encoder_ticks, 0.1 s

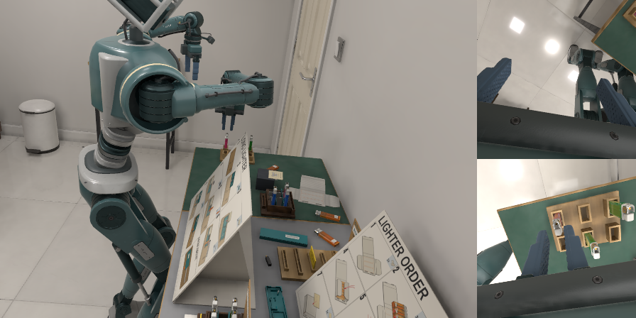R joints 91 -7 -100 81 -91 71 19, 401 158 123, 6 16 -98, 94 -35 0, 20. L joints 108 89 -83 128 -74 109 -138, 298 366 281, 0 0 -100, 0 -100 0, 110. Torso joints 403. Base. Camera -126 -1148 708, 37 81 -46, 93 -36 11
3083,1967,912,2967,1015,2853,2265,20,3275,3058,1102,3500,1206,3288,472,110,403,0,0,2048

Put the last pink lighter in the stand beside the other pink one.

3078,1964,908,2962,1012,2849,2264,20,3274,3058,1102,3499,1206,3288,472,110,403,0,0,2048
